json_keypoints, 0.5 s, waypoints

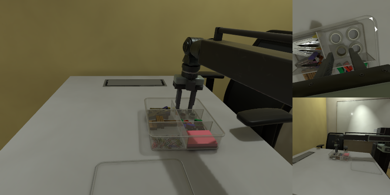R 213 -833 46, 5 0 -100, -100 3 -5, 43. Camera 442 -151 404, -9 -91 -40, -100 9 3
{"arm": {"points": [207.0, -833.0, 166.3, 244.1, -834.0, 48.0, 181.6, -831.9, 45.0]}}

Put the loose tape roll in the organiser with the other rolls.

{"arm": {"points": [206.9, -833.0, 225.9, 244.0, -834.0, 107.6, 181.5, -832.0, 104.6]}}
